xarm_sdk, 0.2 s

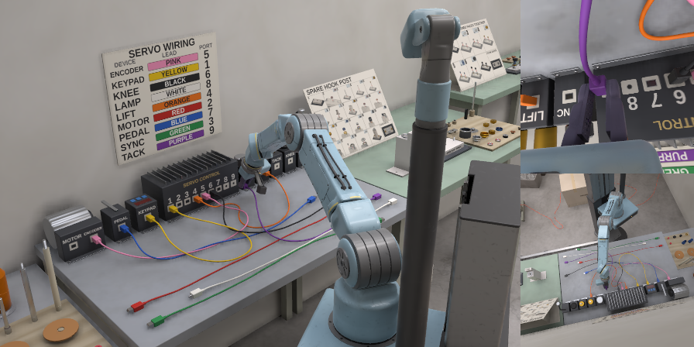R 600 -543 861, 46 -23 -85, 45 89 0, 16. Base. Camera -150 1066 1705, 36 -84 -41, -93 -38 -3
arm.set_servo_cartesian([600.5, -542.5, 861.3, -179.9, 31.3, 153.5])
arm.set_gripper_position(184)
base.move(0.0, 0.0, 0.0)

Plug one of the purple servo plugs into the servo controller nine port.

arm.set_servo_cartesian([610.1, -545.2, 853.3, -179.7, 31.4, 153.7])
arm.set_gripper_position(0)
base.move(0.1, 0.0, 0.0)
